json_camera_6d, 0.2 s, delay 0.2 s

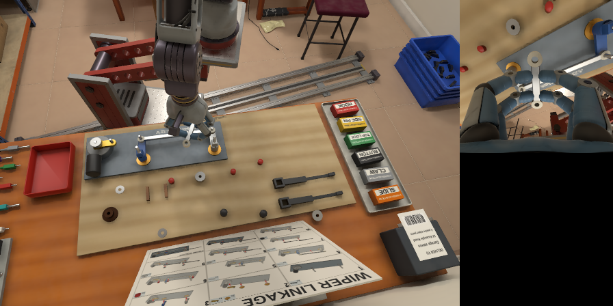R -105 -58 699, -4 45 89, -97 -24 7, 7, tips 18 -12 130, 18 11 130, -18 11 130, -18 -12 130. Base. Camera 1508, 5 -45 -89
{"arm": {"position": [-0.105, -0.058, 0.699], "rotation": [-0.246, 0.860, -0.447, -0.968, -0.239, 0.073], "gripper": 0.007, "thumb": [0.018, -0.012, 0.130], "index": [0.018, 0.011, 0.130], "middle": [-0.018, 0.011, 0.130], "ring": [-0.018, -0.012, 0.130]}, "base": [0.000, 0.000, 0.000]}

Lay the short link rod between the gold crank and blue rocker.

{"arm": {"position": [-0.225, -0.070, 0.714], "rotation": [-0.857, 0.438, -0.272, -0.513, -0.777, 0.364], "gripper": 0.000, "thumb": [0.018, -0.007, 0.127], "index": [0.018, 0.003, 0.125], "middle": [-0.018, 0.003, 0.125], "ring": [-0.018, -0.003, 0.125]}, "base": [0.000, 0.000, 0.000]}
